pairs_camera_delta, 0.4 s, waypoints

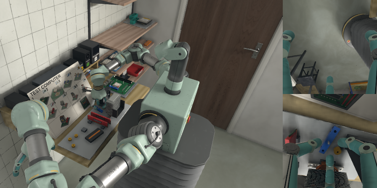R -268 76 1452, -8 76 65, 62 -47 63, 38, tips 0 -27 147, 23 13 146, -23 14 146. L -337 245 781, -11 79 60, 9 -60 80, 142, tips 0 82 147, 71 -41 147, -71 -41 147. Base. Camera 1011, 12 -79 -60

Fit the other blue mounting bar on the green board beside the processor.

R: position x=-2 y=+14 z=+11 rotation rx=+0.0 ry=+0.0 rz=+0.0 thumb thumb_x=+0 thumb_y=+0 thumb_z=+0 index index_x=+0 index_y=+0 index_z=+0 middle middle_x=+0 middle_y=+0 middle_z=+0 | L: position x=+0 y=+0 z=+0 | base forward=+0 left=+0 turn_left=+0.0
